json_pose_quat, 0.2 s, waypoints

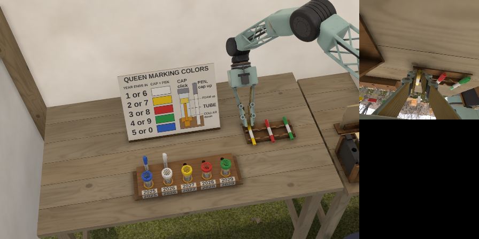R 538 -596 37, 0 71 -71, -100 1 0, 14. Base. Camera 935 572 1540, -5 -64 -77, -99 15 -6
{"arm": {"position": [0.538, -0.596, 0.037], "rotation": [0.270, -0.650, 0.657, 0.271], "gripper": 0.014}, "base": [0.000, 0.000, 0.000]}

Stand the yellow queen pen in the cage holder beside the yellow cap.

{"arm": {"position": [0.539, -0.596, 0.041], "rotation": [0.271, -0.650, 0.657, 0.270], "gripper": 0.008}}
